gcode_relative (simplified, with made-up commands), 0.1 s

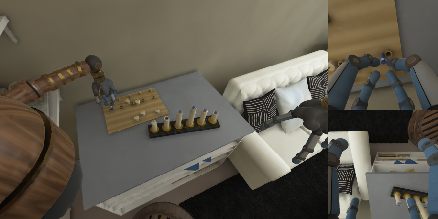R 584 -338 279, 2 -1 -100, 0 100 -1, 195, tips 0 -110 179, 109 0 179, 0 109 179, -109 0 179. L 585 611 95, 0 0 -100, -97 22 0, 27, tips 0 23 179, 24 0 179, 0 -24 178, -23 0 179. Base. Head 22 50. Camera 107 30 807, 59 24 -77, 37 -93 0

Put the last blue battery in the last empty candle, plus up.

T2 G91 G1 X0.0 Y0.1 Z-7.0 A0.0 B0.0 C0.0 S27.4
